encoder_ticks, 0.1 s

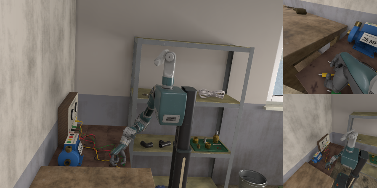R joints 15 28 -64 121 11 -59 63, 331 111 23, -16 43 -89, 95 32 -2, 12, tips 18 28 106, 17 66 108, 7 43 74, -10 40 66, -21 39 59. Torso joints 746. Base. Camera 414 1512 851, -13 -96 -24, -99 11 8
2216,2372,1324,3426,2172,1375,2765,12,18,28,106,17,66,108,7,43,74,-10,40,66,-21,39,59,746,0,0,2048

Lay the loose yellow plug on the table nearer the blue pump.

2266,2406,1287,3418,2288,1429,2671,12,18,28,106,17,66,107,7,44,73,-10,40,66,-21,39,59,746,0,0,2048
